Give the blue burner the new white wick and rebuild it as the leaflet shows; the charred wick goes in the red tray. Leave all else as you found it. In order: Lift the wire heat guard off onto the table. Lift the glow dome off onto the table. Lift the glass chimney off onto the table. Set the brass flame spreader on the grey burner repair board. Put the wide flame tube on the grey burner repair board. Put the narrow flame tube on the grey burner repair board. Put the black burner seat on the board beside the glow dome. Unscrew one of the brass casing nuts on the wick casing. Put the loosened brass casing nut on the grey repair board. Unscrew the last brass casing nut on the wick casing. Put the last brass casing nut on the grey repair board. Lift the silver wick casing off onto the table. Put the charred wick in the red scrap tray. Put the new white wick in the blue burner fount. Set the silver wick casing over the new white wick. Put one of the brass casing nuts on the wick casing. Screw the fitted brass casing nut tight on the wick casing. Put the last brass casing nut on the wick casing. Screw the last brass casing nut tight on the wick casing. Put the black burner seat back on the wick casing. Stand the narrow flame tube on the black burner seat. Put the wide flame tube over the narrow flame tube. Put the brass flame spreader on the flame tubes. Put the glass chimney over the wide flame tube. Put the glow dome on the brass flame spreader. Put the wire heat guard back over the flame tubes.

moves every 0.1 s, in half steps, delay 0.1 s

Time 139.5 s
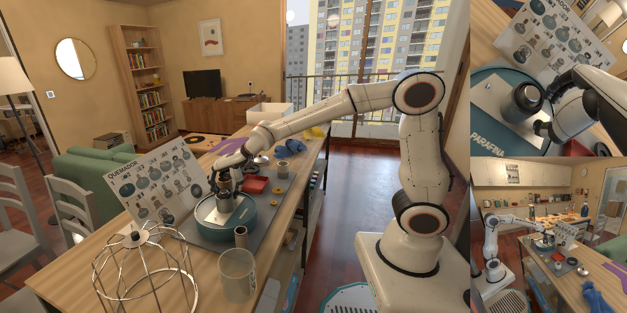C524 R483628452492599509408489537062t526525676i534608678m509608678r486557594l470555585e609534400

R458504543t494498500
R440500516t498501500
R449498481t500503500
R474496457t503504500
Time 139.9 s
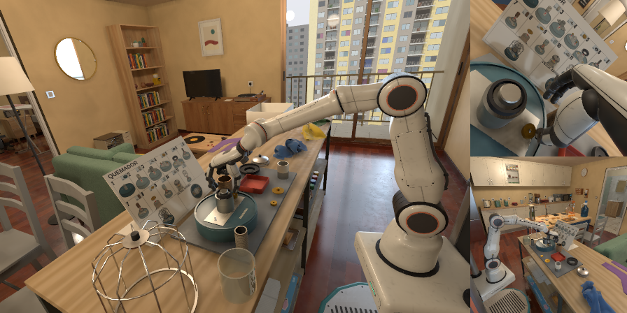C524 R474628459493599508407490536067t517520677i534608678m509608678r486557594l470555585e600537404

R513496447t505503500
R547496454t507500501
R564500483t505495501
R562504512t502488502
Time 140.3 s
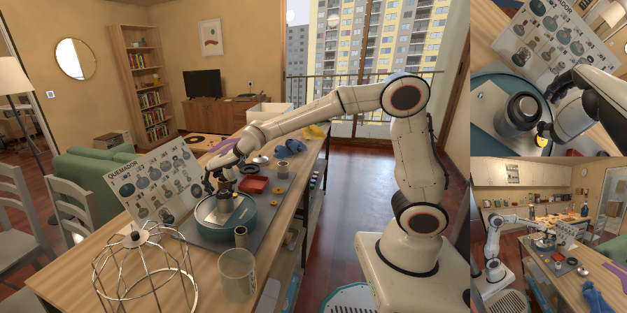C524 R477627450491599509407488536050t524537675i534608678m509608678r486557594l470555585e607534400

R535508542t495484502
R497506557t492489501
R458504543t493497500
R439500517t496502499
